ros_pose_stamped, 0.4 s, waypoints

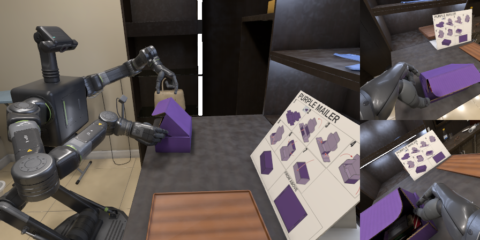R 524 -114 94, 61 67 -42, 74 -67 0, 0, tips 17 33 125, 17 52 126, 6 45 65, -10 42 59, -22 41 53. L 509 127 196, -3 -51 -86, -100 -1 4, 45, tips 15 -6 125, 15 -88 125, 6 -43 74, -10 -41 66, -21 -39 59. Base. Camera 664 -920 484, -9 92 -39, 100 8 -4
right_pose: {position: {x: 0.5242, y: -0.1137, z: 0.0944}, orientation: {x: -0.771, y: -0.344, z: -0.490, w: 0.218}}
right_gripper: {position: 0.0000}
right_thumb: {thumb_x: 0.0168, thumb_y: 0.0332, thumb_z: 0.1250}
right_index: {index_x: 0.0166, index_y: 0.0515, index_z: 0.1255}
right_middle: {middle_x: 0.0062, middle_y: 0.0448, middle_z: 0.0651}
right_ring: {ring_x: -0.0097, ring_y: 0.0420, ring_z: 0.0586}
right_little: {little_x: -0.0217, little_y: 0.0409, little_z: 0.0531}
left_pose: {position: {x: 0.5089, y: 0.1270, z: 0.1961}, orientation: {x: 0.690, y: -0.674, z: 0.172, w: 0.201}}
left_gripper: {position: 0.0453}
left_thumb: {thumb_x: 0.0149, thumb_y: -0.0056, thumb_z: 0.1246}
left_index: {index_x: 0.0147, index_y: -0.0885, index_z: 0.1250}
left_middle: {middle_x: 0.0060, middle_y: -0.0433, middle_z: 0.0741}
left_ring: {ring_x: -0.0098, ring_y: -0.0405, ring_z: 0.0657}
left_little: {little_x: -0.0210, little_y: -0.0395, little_z: 0.0595}
base: {forward: 0.0000, left: 0.0000, turn_left: 0.000}

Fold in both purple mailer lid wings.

right_pose: {position: {x: 0.5248, y: -0.1139, z: 0.0936}, orientation: {x: -0.770, y: -0.345, z: -0.489, w: 0.219}}
right_thumb: {thumb_x: 0.0174, thumb_y: 0.0436, thumb_z: 0.1223}
right_index: {index_x: 0.0171, index_y: 0.0475, index_z: 0.1242}
right_middle: {middle_x: 0.0063, middle_y: 0.0448, middle_z: 0.0646}
right_ring: {ring_x: -0.0097, ring_y: 0.0420, ring_z: 0.0587}
right_little: {little_x: -0.0214, little_y: 0.0410, little_z: 0.0532}
left_pose: {position: {x: 0.5313, y: 0.0573, z: 0.2043}, orientation: {x: 0.700, y: -0.689, z: 0.020, w: 0.187}}
left_gripper: {position: 0.0457}
left_thumb: {thumb_x: 0.0149, thumb_y: -0.0057, thumb_z: 0.1246}
left_index: {index_x: 0.0150, index_y: -0.0892, index_z: 0.1252}
left_middle: {middle_x: 0.0063, middle_y: -0.0435, middle_z: 0.0740}
left_ring: {ring_x: -0.0098, ring_y: -0.0406, ring_z: 0.0653}
left_little: {little_x: -0.0208, little_y: -0.0395, little_z: 0.0596}
base: {forward: -0.0001, left: 0.0000, turn_left: 0.000}
